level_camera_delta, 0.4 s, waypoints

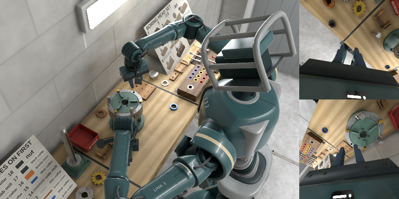R -64 970 928, 3 99 16, -90 10 -43, 28. L -87 1021 589, 0 100 0, 0 0 100, 30. Base. Camera 1219, 0 76 65, 100 0 0

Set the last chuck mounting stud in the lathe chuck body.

R510546603492419492500 L500500500 B500500500
